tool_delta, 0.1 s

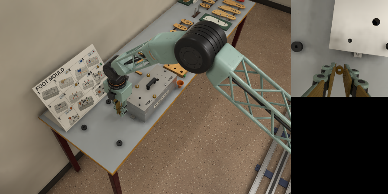R -131 1118 781, -1 100 1, 80 1 -59, 20. Base. Camera 1187, 0 79 62, 100 -1 0

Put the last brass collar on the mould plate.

R501500445499500499490 B500500500
